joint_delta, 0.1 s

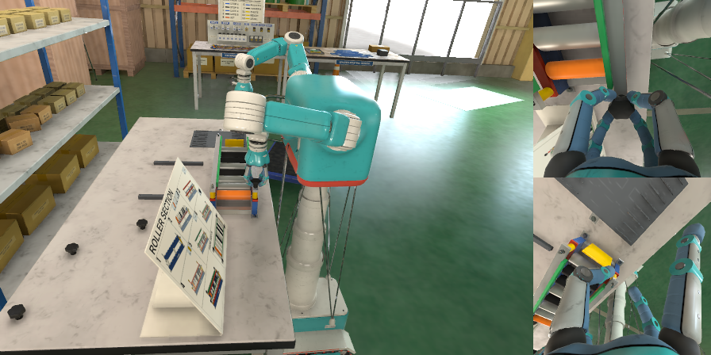R joints 53 116 -52 136 -72 75 44, 272 -422 1068, 0 1 -100, -99 12 0, 32, tips 0 -23 123, 92 0 112, 0 23 123, -94 0 111. L joints 101 46 -98 138 -92 65 -30, 260 121 985, 0 -1 -100, -78 -62 0, 27, tips 0 18 123, 19 0 122, 0 -23 123, -21 0 122. Torso joints 497. Base. Camera 386 1143 1586, -14 -86 -49, -99 12 6

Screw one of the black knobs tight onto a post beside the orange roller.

R500498501499500501501501t500500500i504500496m500501500r497500497 L502503492497500494218485t500481489i480498490m503525487r522498489 B500500500
